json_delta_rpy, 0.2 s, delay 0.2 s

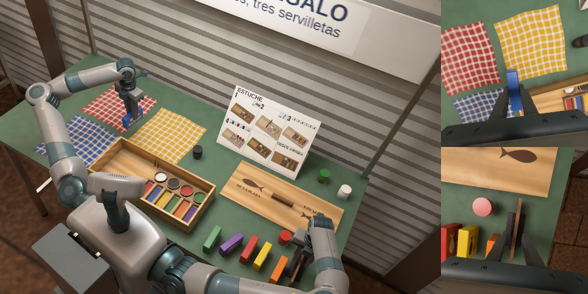R 463 -493 63, 0 0 -100, 13 -99 0, 40. L 520 449 166, 0 0 -100, 0 -100 0, 27. Base. Camera -245 -504 1390, 55 34 -77, 60 -80 8

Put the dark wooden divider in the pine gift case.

{"left": {"grip": 0.16}}
